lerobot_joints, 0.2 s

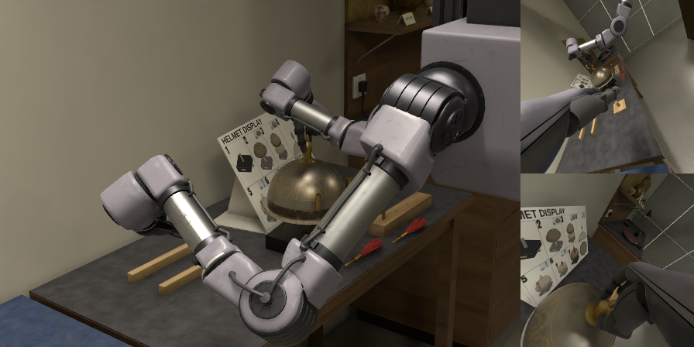R joints 48 -4 59 -40 -101 75, 639 -337 1064, -1 1 -100, 14 -99 -1, 12, tips 13 27 124, 22 64 126, 5 45 62, -12 43 56, -28 41 51. L joints 13 44 110 88 -88 -51, 459 311 1045, 6 -18 -98, -25 95 -19, 42, tips 69 -88 86, 30 -140 101, 5 -149 106, -20 -141 101, -44 -119 89. Torso joints 544. Base. Camera -460 1214 1674, 59 -73 -34, -78 -62 -3
{"right_j1.pos": 48.5, "right_j2.pos": -3.9, "right_j3.pos": 58.8, "right_j4.pos": -39.8, "right_j5.pos": -100.7, "right_j6.pos": 74.9, "right_grip.pos": 13, "right_thumb_x.pos": 13.0, "right_thumb_y.pos": 27.0, "right_thumb_z.pos": 123.8, "right_index_x.pos": 22.0, "right_index_y.pos": 64.1, "right_index_z.pos": 125.7, "right_middle_x.pos": 5.0, "right_middle_y.pos": 44.9, "right_middle_z.pos": 62.2, "right_ring_x.pos": -11.8, "right_ring_y.pos": 43.2, "right_ring_z.pos": 55.6, "right_little_x.pos": -27.8, "right_little_y.pos": 40.5, "right_little_z.pos": 51.0, "left_j1.pos": 12.9, "left_j2.pos": 43.6, "left_j3.pos": 110.2, "left_j4.pos": 88.3, "left_j5.pos": -87.9, "left_j6.pos": -50.6, "left_grip.pos": 44, "left_thumb_x.pos": 69.1, "left_thumb_y.pos": -88.0, "left_thumb_z.pos": 86.3, "left_index_x.pos": 29.9, "left_index_y.pos": -140.2, "left_index_z.pos": 100.9, "left_middle_x.pos": 5.0, "left_middle_y.pos": -149.4, "left_middle_z.pos": 106.4, "left_ring_x.pos": -19.7, "left_ring_y.pos": -140.9, "left_ring_z.pos": 101.4, "left_little_x.pos": -43.6, "left_little_y.pos": -119.2, "left_little_z.pos": 88.6, "t1.pos": 543.7, "forward.pos": 0.0, "left.pos": 0.0, "turn_left.pos": 0.0}

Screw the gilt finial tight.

{"right_j1.pos": 40.9, "right_j2.pos": -1.9, "right_j3.pos": 74.5, "right_j4.pos": -31.1, "right_j5.pos": -92.0, "right_j6.pos": 48.0, "right_grip.pos": 19, "right_thumb_x.pos": 13.0, "right_thumb_y.pos": 22.0, "right_thumb_z.pos": 123.8, "right_index_x.pos": 22.0, "right_index_y.pos": 68.1, "right_index_z.pos": 125.7, "right_middle_x.pos": 5.0, "right_middle_y.pos": 44.9, "right_middle_z.pos": 63.2, "right_ring_x.pos": -11.8, "right_ring_y.pos": 42.2, "right_ring_z.pos": 56.6, "right_little_x.pos": -27.8, "right_little_y.pos": 40.5, "right_little_z.pos": 52.0, "left_j1.pos": 12.9, "left_j2.pos": 43.6, "left_j3.pos": 110.2, "left_j4.pos": 88.2, "left_j5.pos": -87.9, "left_j6.pos": -50.7, "left_grip.pos": 43, "left_thumb_x.pos": 69.2, "left_thumb_y.pos": -88.0, "left_thumb_z.pos": 86.3, "left_index_x.pos": 29.9, "left_index_y.pos": -139.7, "left_index_z.pos": 101.3, "left_middle_x.pos": 5.0, "left_middle_y.pos": -148.9, "left_middle_z.pos": 106.9, "left_ring_x.pos": -19.6, "left_ring_y.pos": -141.6, "left_ring_z.pos": 101.5, "left_little_x.pos": -43.5, "left_little_y.pos": -119.5, "left_little_z.pos": 87.8, "t1.pos": 543.7, "forward.pos": 0.0, "left.pos": 0.0, "turn_left.pos": 0.0}
